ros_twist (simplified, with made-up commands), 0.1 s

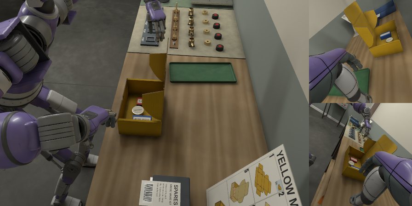R 343 -364 201, 5 17 -98, 31 93 18, 62, tips 15 9 124, 21 86 125, 4 85 125, -13 86 121. L 458 230 162, 5 -9 -99, -51 86 -11, 72, tips 15 -3 124, 24 -90 125, 7 -90 126, -10 -40 66. Base. Camera 538 -832 813, -5 70 -71, 100 8 1

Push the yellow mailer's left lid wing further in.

right_twist: {linear: {x: 0.000, y: 0.000, z: 0.000}, angular: {x: 0.00, y: 0.00, z: 0.00}}
right_gripper: {position: 0.062}
right_thumb: {thumb_x: 0.000, thumb_y: 0.000, thumb_z: 0.000}
right_index: {index_x: 0.000, index_y: 0.000, index_z: 0.000}
right_middle: {middle_x: 0.000, middle_y: 0.000, middle_z: 0.000}
right_ring: {ring_x: 0.000, ring_y: 0.000, ring_z: 0.000}
left_twist: {linear: {x: 0.000, y: 0.000, z: 0.000}, angular: {x: 0.00, y: 0.00, z: 0.00}}
left_gripper: {position: 0.072}
left_thumb: {thumb_x: 0.000, thumb_y: 0.000, thumb_z: 0.000}
left_index: {index_x: 0.000, index_y: 0.000, index_z: 0.000}
left_middle: {middle_x: 0.000, middle_y: 0.000, middle_z: 0.000}
left_ring: {ring_x: 0.000, ring_y: 0.000, ring_z: 0.000}
cmd_vel: {linear: {x: -0.090, y: -0.158}, angular: {z: 0.01}}
